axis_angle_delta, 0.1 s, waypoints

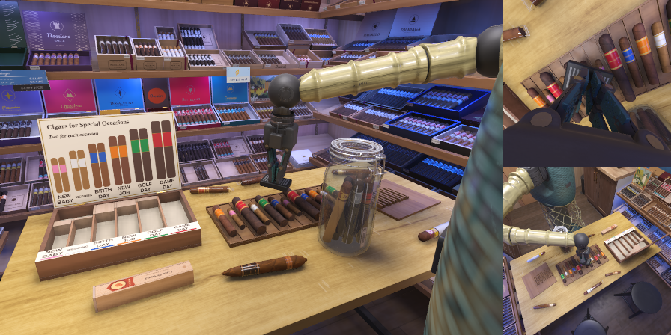R 717 -359 861, 8 -1 -100, -89 -45 -6, 8. Base. Camera 156 228 1189, 70 -62 -36, -66 -76 1

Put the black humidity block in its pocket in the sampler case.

position: 3.6 6.8 0.0; rotation: -0.02 -0.18 0.98 6.9; gripper: 0.0
base: 0.0 0.0 0.0
